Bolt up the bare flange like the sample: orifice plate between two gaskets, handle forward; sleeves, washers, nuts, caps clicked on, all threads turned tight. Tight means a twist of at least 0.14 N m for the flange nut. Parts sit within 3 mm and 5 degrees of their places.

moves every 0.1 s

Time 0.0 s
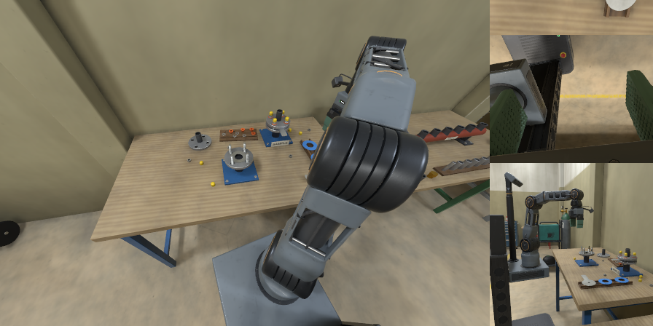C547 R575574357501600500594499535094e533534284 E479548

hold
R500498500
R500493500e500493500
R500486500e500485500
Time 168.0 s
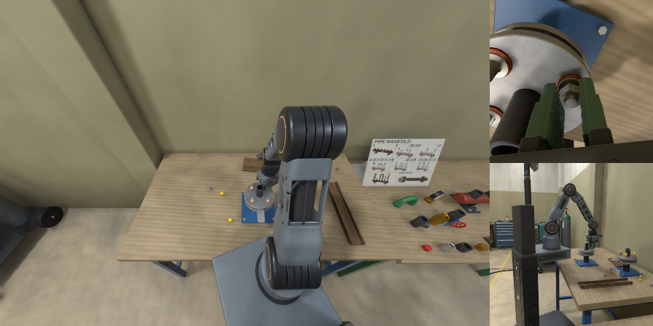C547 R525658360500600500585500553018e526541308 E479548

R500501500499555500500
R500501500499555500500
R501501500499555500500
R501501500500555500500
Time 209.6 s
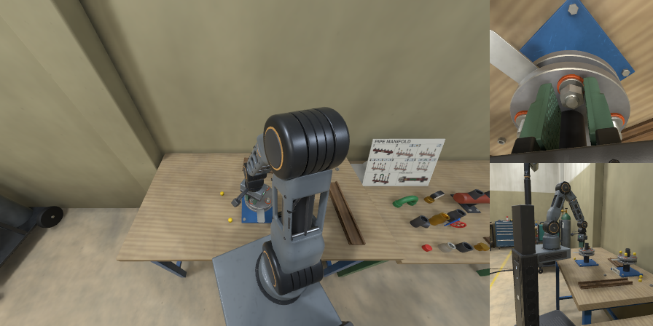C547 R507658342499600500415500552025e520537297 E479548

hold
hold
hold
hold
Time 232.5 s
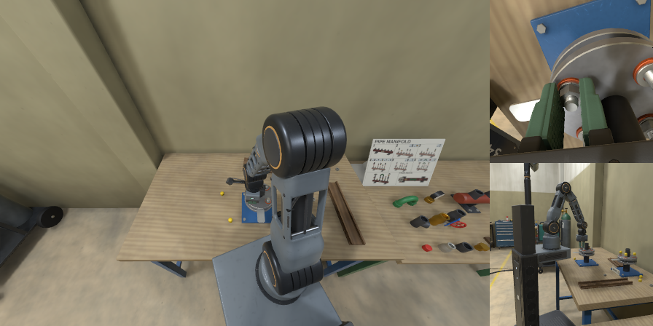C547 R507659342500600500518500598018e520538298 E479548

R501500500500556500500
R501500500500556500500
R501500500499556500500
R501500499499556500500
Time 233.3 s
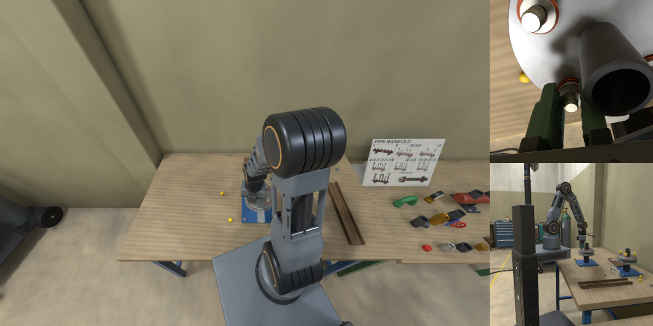C547 R507659342499600500599501487018e520538298 E479548

R500500499499557499500
R500500499500556500500
R500500499500556500500
R500500500500556500500
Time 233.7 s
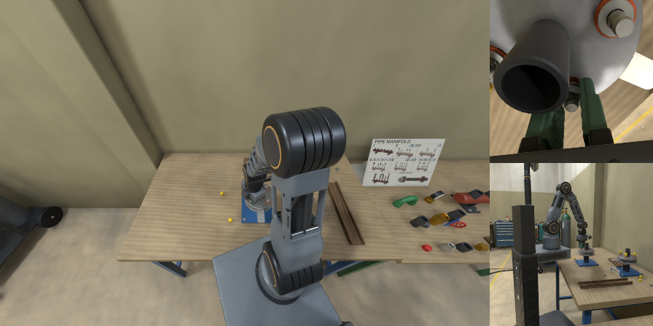C547 R507659342500600500559500419018e519538298 E479548

R500500500500549500500
R500500500500536500500
R500500500500524500500
R500500500500515500500
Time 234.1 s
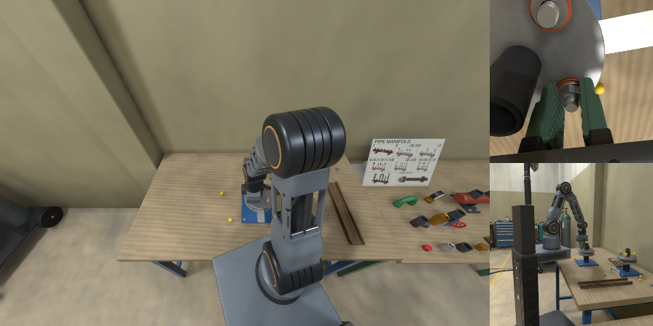C547 R507659342500600500497500400018e519538298 E479548

R500500500500510500500
R500500500500508500500
R500500500500508500500
R500500500500508500500
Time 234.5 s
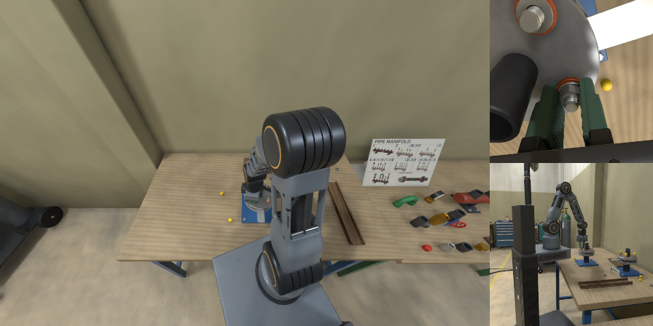C547 R507659342500600500484500401018e519538298 E479548

R500500500500509500500
R500500500500509500500
R500500500500500500500
hold
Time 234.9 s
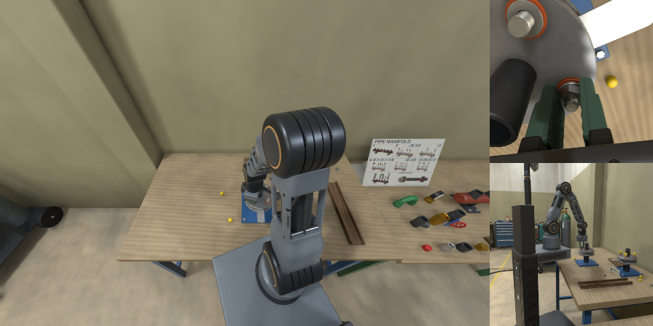C547 R507659342500600501475500403018e519538298 E479548

hold
hold
hold
R500500500500506500500
R500500500500512500500
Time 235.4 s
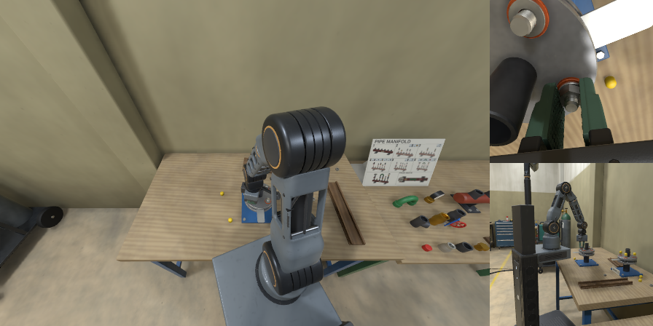C547 R507659342500600501475500403018e519538298 E479548

R500500500500516500500
R500500500500515500500
R500500500500510500500
hold
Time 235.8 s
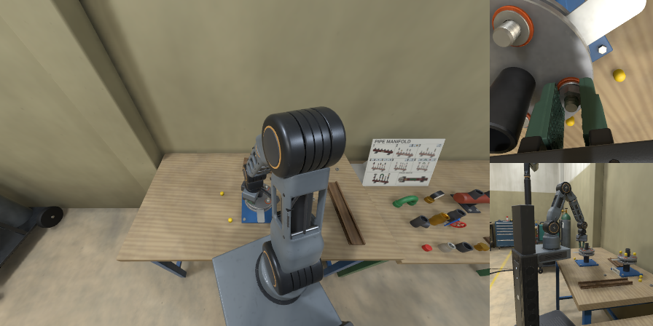C547 R507659342500600501458500409018e519538298 E479548

hold
R500500500500501500510
R500500500500501500509
hold
hold
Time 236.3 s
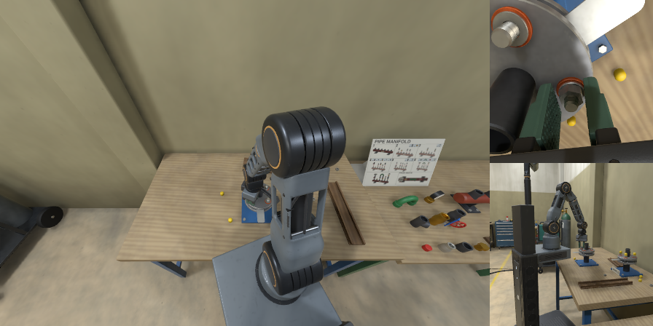C547 R507659342500600501457500410028e519538298 E479548

R500498500
R500486500
R501471500
R507457501
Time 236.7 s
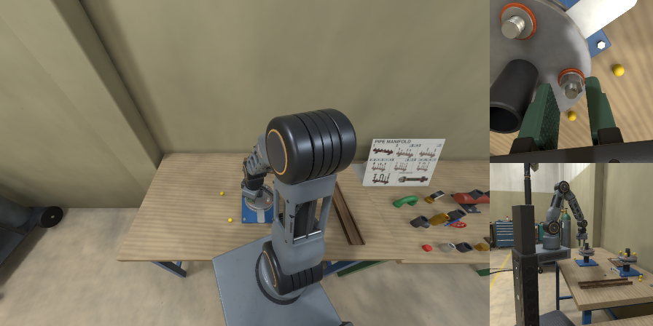C547 R507653342500600501457501410027e521536292 E479548

R515451503500498500500
R531464507500486500500
R545483510500472500500
R552504511499463500500
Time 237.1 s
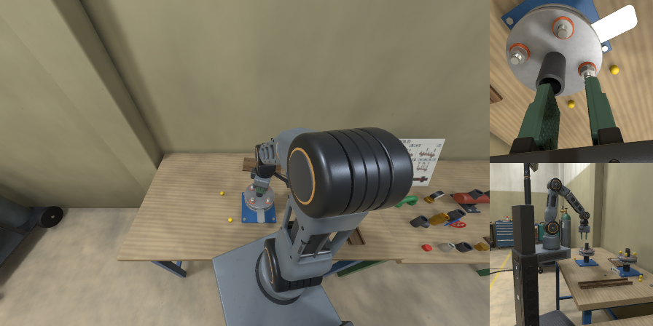C547 R519639344500600501476501403027e526534280 E479548

R552517511500459499500
R551525510500458499500
R550527509500457499500
R550528510500457499500
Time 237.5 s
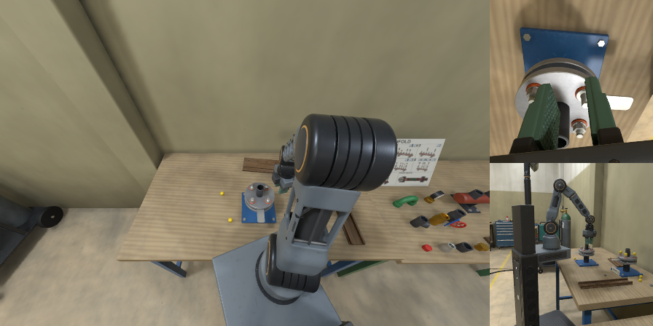C547 R540647348499600500534500406027e530536291 E479548

R550528510501458500500
R550528510501458500500
R550528510501457499500
R550529510500457499500
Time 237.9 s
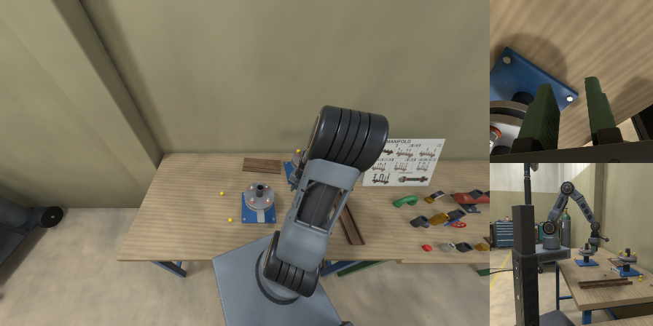C547 R561658353499600501582501443027e541542305 E479548

R550529509500458499500
R549530509501458499500
R547531509501458499500
R543533508500460499500
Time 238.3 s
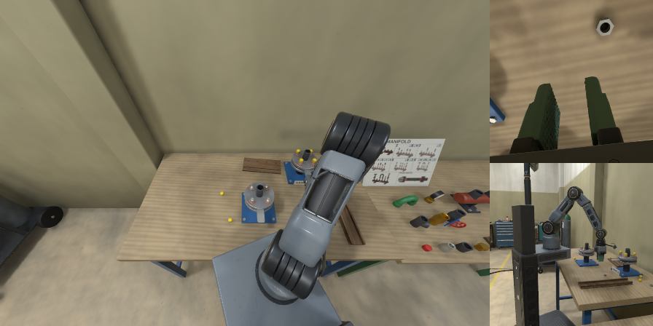C547 R581670356499600500600501500027e555552315 E479548

R537534507500463499500
R525529505501472499500
R513521503501481500500
R505513501500489500500
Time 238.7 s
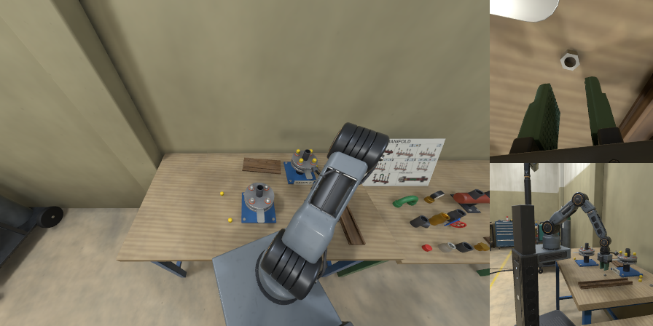C547 R592681359500600500592500538027e564562321 E479548

R502508500500494499500
R501504500
hold
R500501500500500500500
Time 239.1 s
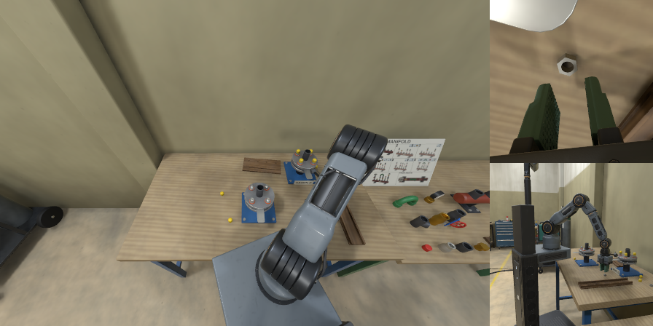C547 R593684359500600500589500546027e565563321 E479548

hold
R500501501500500500505
R497508504
R495515507
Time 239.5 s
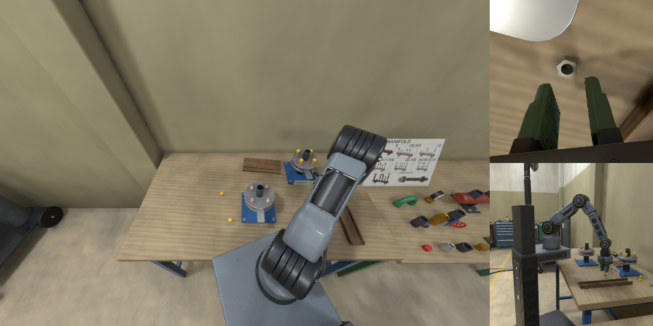C547 R593685360500600501589500546027e565565323 E479548

R495518507
R497515505
R499510502
R499507500
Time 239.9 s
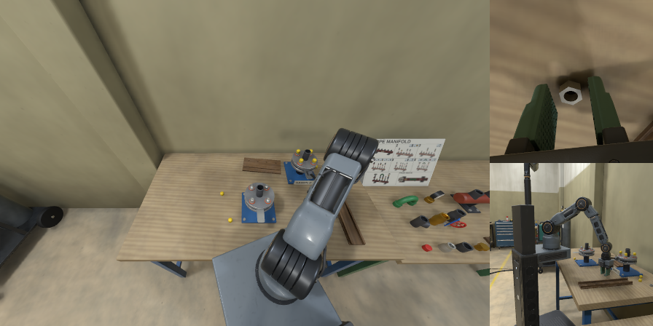C547 R591691362500600500589500546032e566569326 E479548

hold
R500501500
hold
hold
R500500500500500500468
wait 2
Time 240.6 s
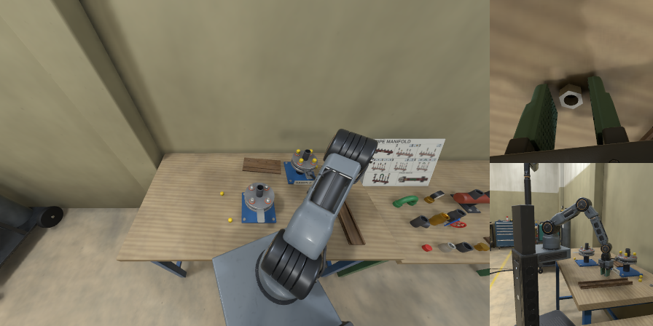C547 R591692362500600500589500546032e566570326 E479548

hold
hold
hold
hold
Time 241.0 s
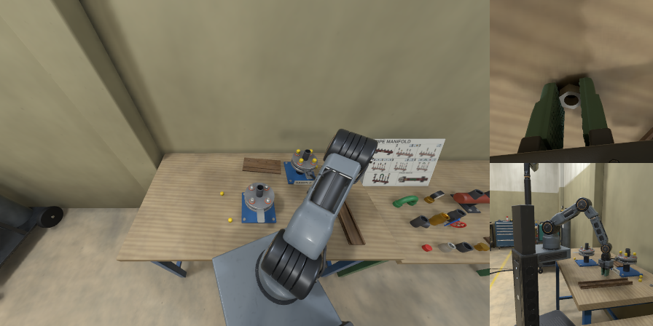C547 R591692362500600500589500546018e566570326 E479548

hold
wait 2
R500486500500498500500
R498470499500495500500
R490456497500487500500
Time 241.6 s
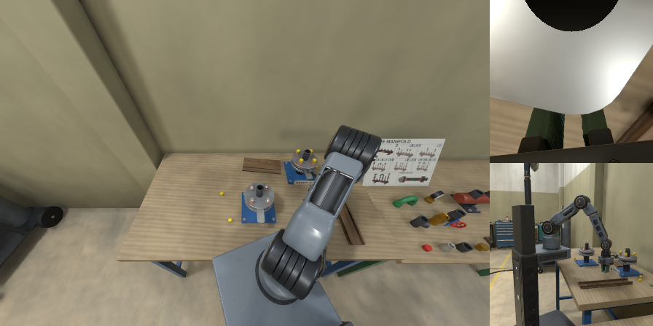C547 R591684361500600501586499550018e564566324 E479548

R481451494500478500500
R468452491500472500500
R456459487500471500500
R448467485499471501500
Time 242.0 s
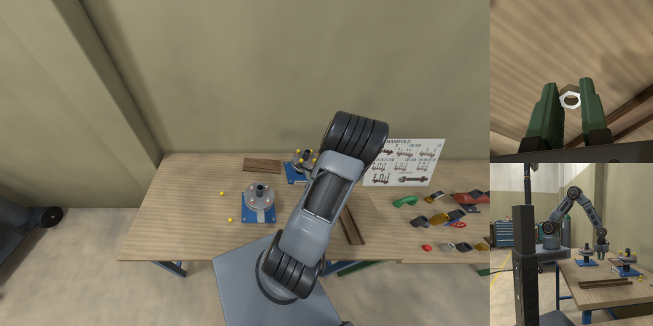C547 R576665357501600501560499580018e552550314 E479548

R444473484499470501500
R443477483500470501500
R442479483500470500500
R441480483500471500500
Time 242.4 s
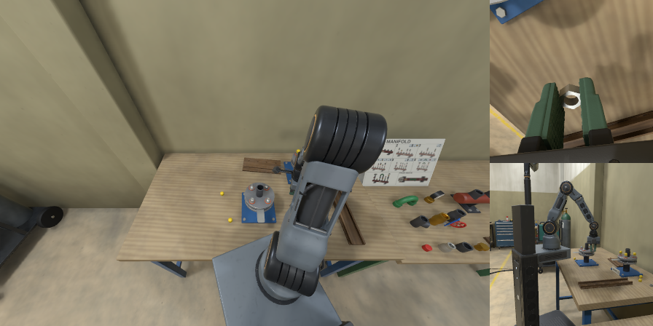C547 R552655350501600501521499598018e537540302 E479548

R441481483500471501500
R444483483499472501500
R449487484499475501500
R462495489500481501500
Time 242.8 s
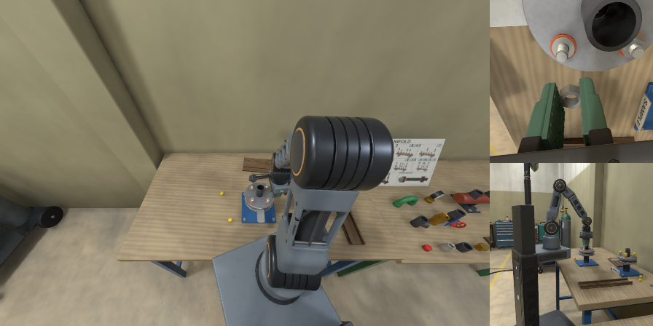C547 R531649344501600500486500599018e528535289 E479548

R476502493500487501500
R488506497500493501500
R495506500
hold
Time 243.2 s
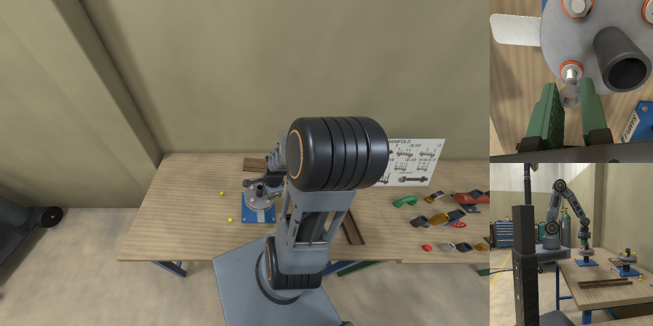C547 R525651342500600501474499597018e526535289 E479548

hold
hold
R500501500
R501503500
R501505499
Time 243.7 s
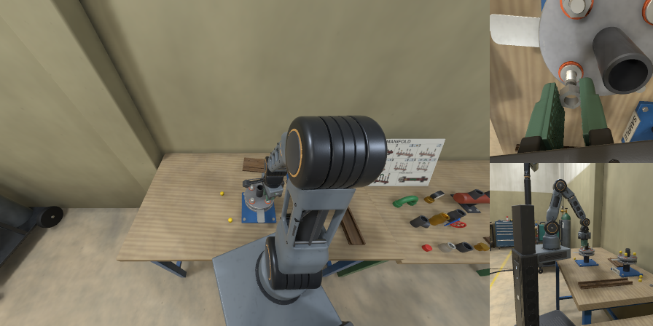C547 R525652342500600501474499597018e526535290 E479548

R500505499
R500506500
R500506500
R500506500
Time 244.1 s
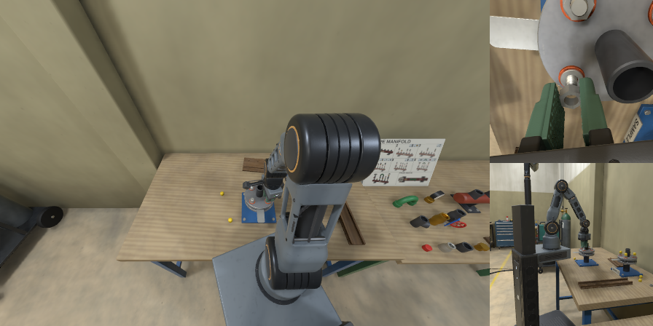C547 R525654342500600501474499597018e526536292 E479548

R500505500
R500506500
R500506500
R500506500
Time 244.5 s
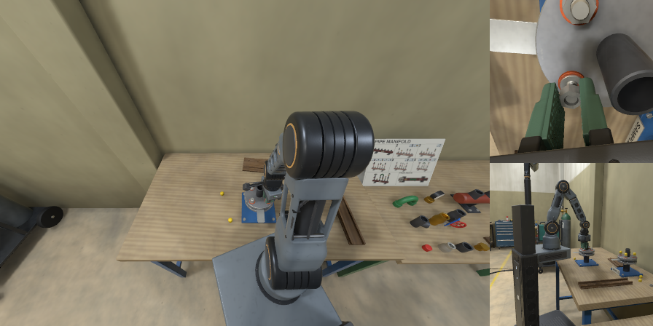C547 R525657342500600501474499597018e526536295 E479548

R500505500
R500504500
hold
hold
R500503500499521500500
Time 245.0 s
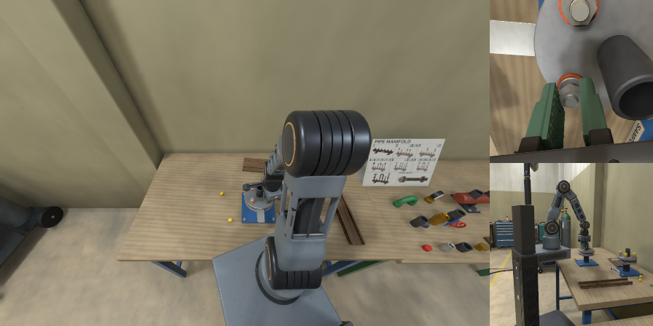C547 R525658342500600501474499597018e526537296 E479548

R500503500499543500500
R500503500500553500500
R500503500500555500500
R500503500499555500500
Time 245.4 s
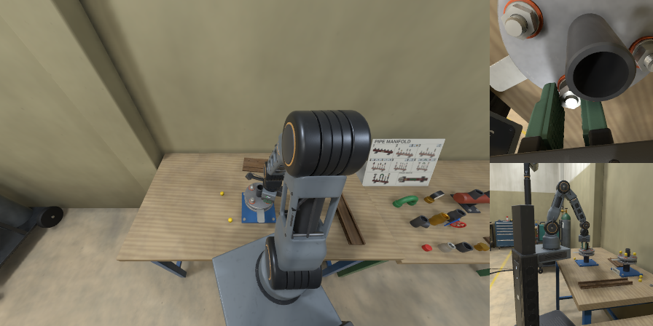C547 R525658342500600501541499591018e526537296 E479548

R500503500499555500500
R500502500499554500500
R500502500500554500500
R500502500500555500500
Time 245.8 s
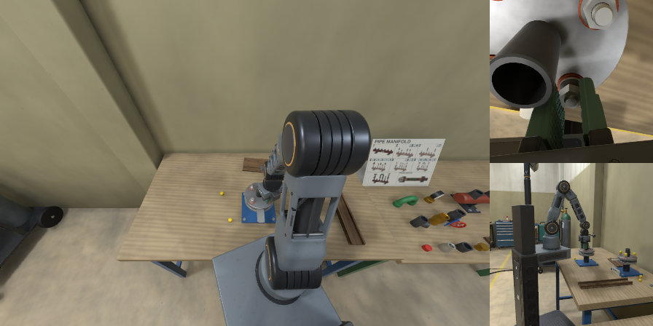C547 R525658342500600501594500535018e526537296 E479548

R500502500500555500500
R500502500499555500500
R500503500499555500500
R501503500500555500500
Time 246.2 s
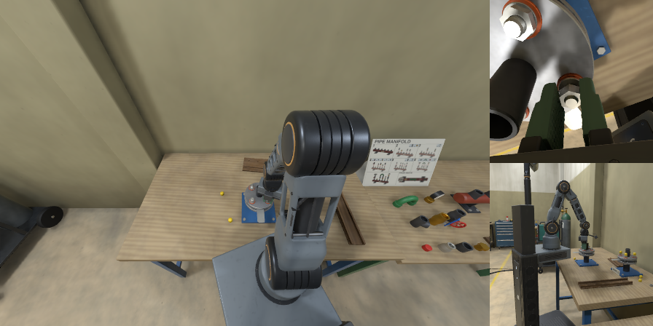C547 R525658342500600500594500467018e526537296 E479548

R501502500500554500500
R501502500500554500500
R501502500500555500500
R501502500500555500500
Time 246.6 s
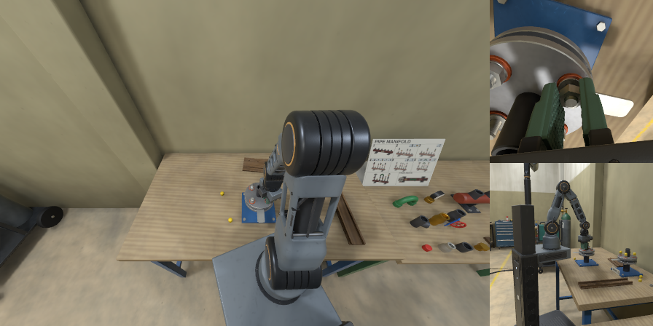C547 R525658342500600501544501410018e526537296 E479548

R501502500499555500500
R501502500499555500500
R501502500500555500500
R501502500500555500500
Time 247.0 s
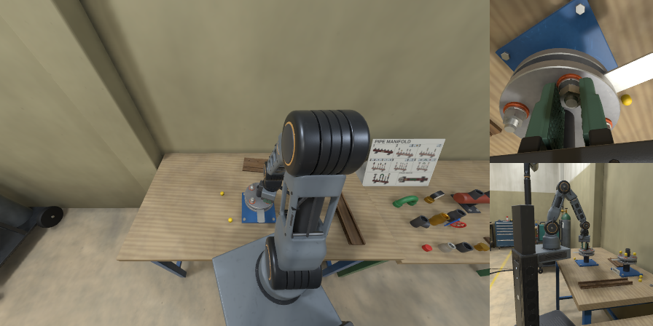C547 R525658342500600500466500406018e526537296 E479548

R501502500500555500500
R501502500500554500500
R501502500499551500500
R501502500499533500500
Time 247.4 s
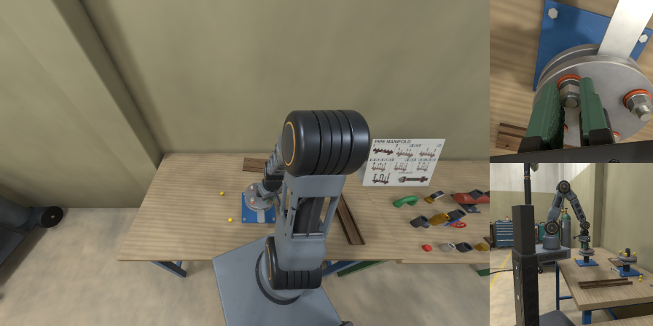C547 R525658342500600500406500465018e526537297 E479548

R501502500500513500500
hold
hold
R500500500
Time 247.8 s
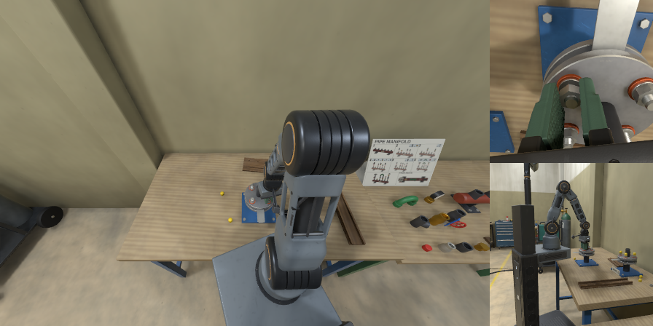C547 R525658342500600500403500475018e526537297 E479548

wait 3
R500500500500500500510
R500500500500500500507
hold
hold
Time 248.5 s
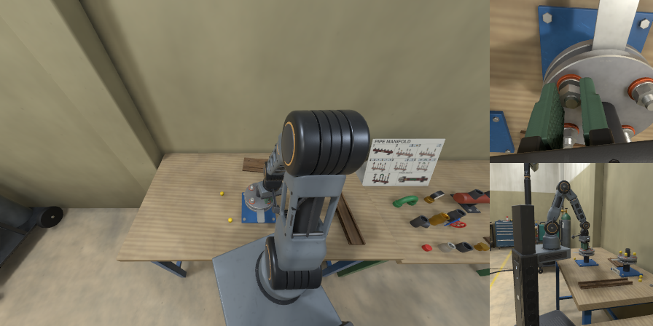C547 R525658342500600500403500475023e526537296 E479548

R500500500500499500500
R501501500500482500500
R501502500500461500500
R500501500500448500500
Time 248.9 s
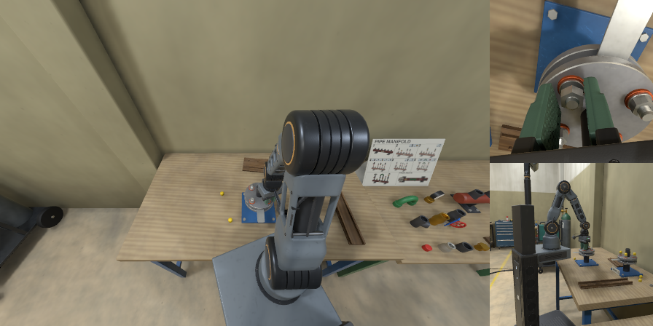C547 R525658342500600500413500450025e526537297 E479548

R500500500500445500500
R500500500500445500500
R500500500500445500500
R500500500500445500500
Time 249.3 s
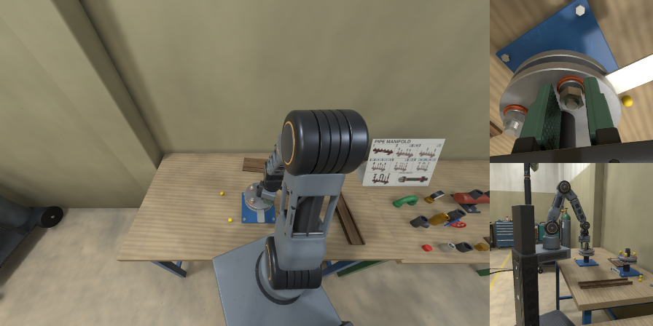C547 R525658342500600500476500403025e526537297 E479548

R500500500500445500500
R500500500500445501500
R500500500500445501500
R500500500501445500500
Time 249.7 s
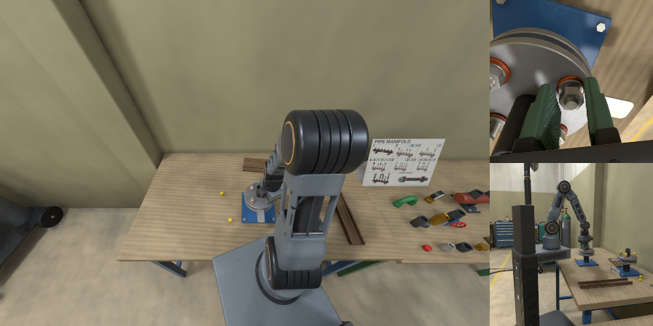C547 R525658342500600500553500415025e526537297 E479548

R500499500501445500500
R500499500500445500500
R500500500500445500500
R500500500500445500500
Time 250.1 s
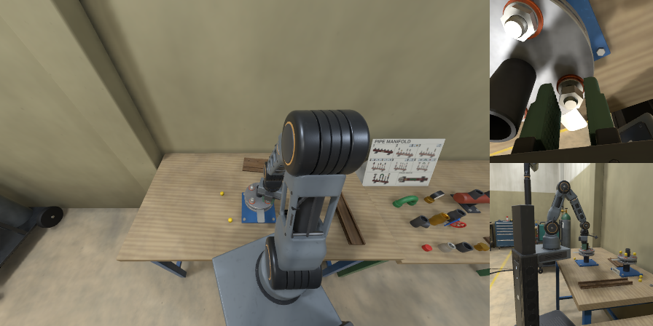C547 R525658342500600500598500479025e526537297 E479548

R500500500500445500500
R500500500500445500500
R500500500500445500500
R500499500500445500500
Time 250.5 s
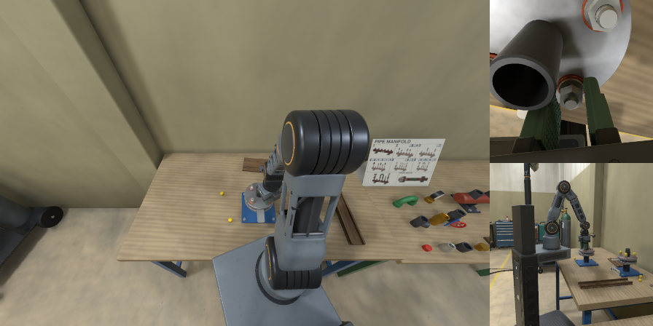C547 R525658342500600500583500556025e526537297 E479548

R500499500500445500500
R500500500500445500500
R500500500501445500500
R500500500501445500500
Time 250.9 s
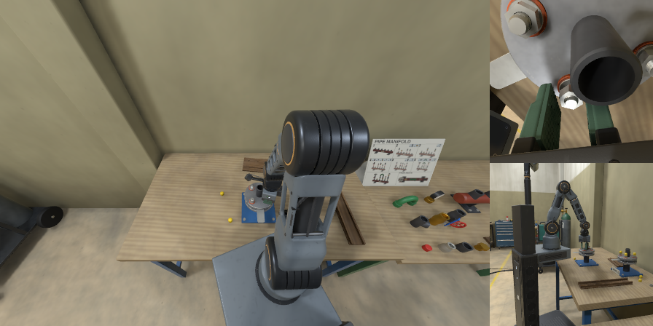C547 R525658342500600500527500596025e526537296 E479548

R500500500500445500500
R500500501500445500500
R500500501500446500500
R500499500500463500500
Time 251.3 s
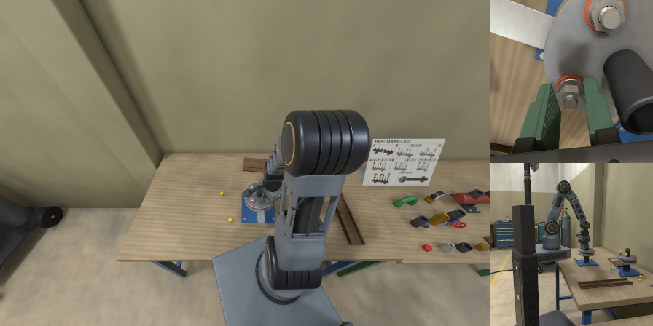C547 R525658342500600500449500586025e526537296 E479548

R500499499500484500500
hold
hold
R500500500500501500475
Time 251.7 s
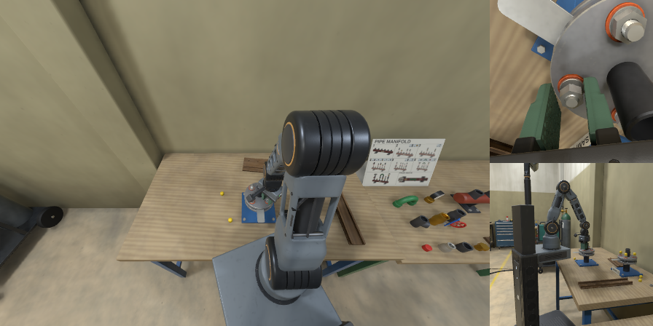C547 R525658342500600500430500572025e526537296 E479548

hold
R500500500500500500500
hold
R501500500500501500500
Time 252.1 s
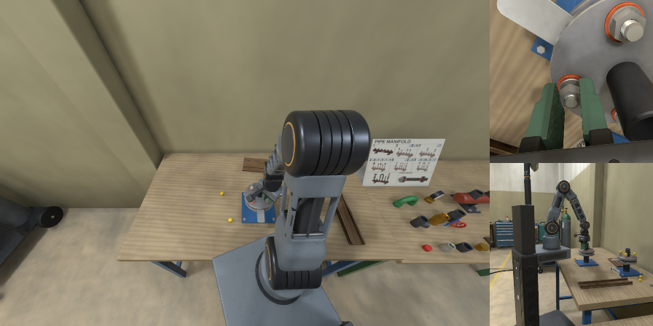C547 R525658342500600500430500572018e526537296 E479548

R501500500500518500500
R500501500500540500500
R500501500500552500500
R500501500500555500500
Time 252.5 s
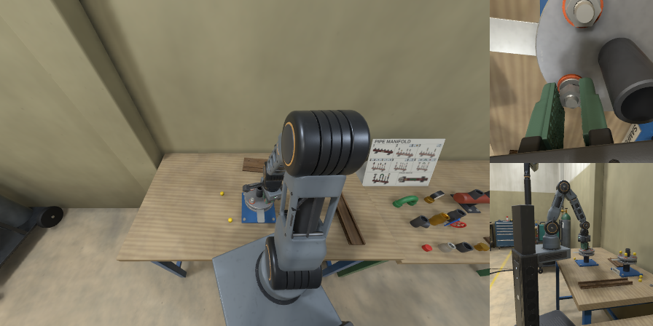C547 R525658342500600501480499598018e526537296 E479548

R501501500500555500500
R501501500500555500500
R501501500499556500500
R500501500500556500500
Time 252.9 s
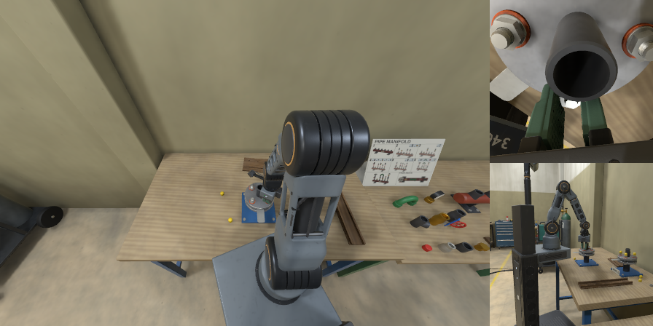C547 R525658342500600500557500582018e526537296 E479548

R500501500500555500500
R500501500500555500500
R500501500500555500500
R500501500500555500500
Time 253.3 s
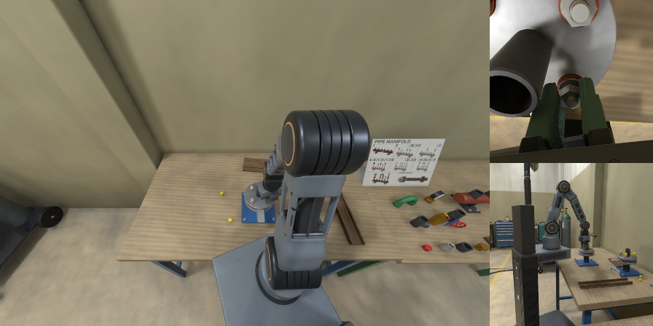C547 R525658342500600501597500526018e526537296 E479548

R500501500500555500500
R500501500500555500500
R500501500500555500500
R500501500500555500500
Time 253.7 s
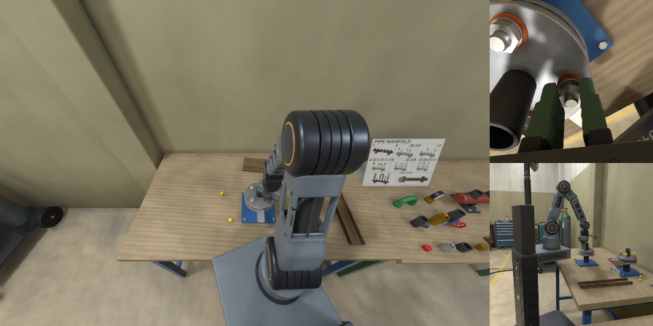C547 R525658342500600500586500448018e526537296 E479548

R500501500500555501500
R500501500500556501500
R500500500500555500500
R500500500500555500500
